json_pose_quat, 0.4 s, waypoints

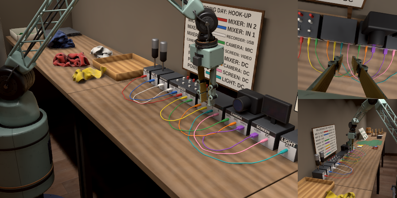R 802 -279 130, 12 2 -99, 22 -98 1, 40. Base. Camera 106 -1404 686, 33 86 -40, 94 -35 1
{"arm": {"position": [0.802, -0.279, 0.130], "rotation": [0.003, -0.992, -0.109, -0.060], "gripper": 0.040}, "base": [0.000, 0.000, 0.000]}

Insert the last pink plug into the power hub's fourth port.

{"arm": {"position": [0.737, -0.295, 0.178], "rotation": [0.005, -0.992, -0.110, -0.055]}, "base": [0.000, 0.000, 0.001]}
